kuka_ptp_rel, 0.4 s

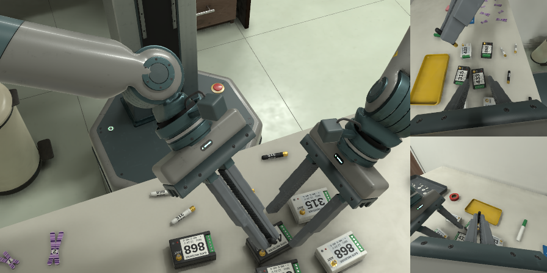R joints 109 42 -120 116 -141 45 -92, 732 -157 966, 73 27 -62, 29 -96 -8, 7. L joints 96 15 -113 77 -55 41 136, 692 -80 860, 2 -57 -82, -100 -4 0, 56. Torso joints 642. Camera 952 -348 1582, -53 25 -81, 44 90 -1

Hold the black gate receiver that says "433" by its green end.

R: PTP_REL {A1 0.01, A2 0.00, A3 -0.04, A4 -0.05, A5 0.01, A6 -0.06, A7 -0.02}
R: GRIP(0.0)
L: PTP_REL {A1 -1.85, A2 -0.39, A3 -0.74, A4 -0.74, A5 -0.74, A6 -1.57, A7 -0.27}
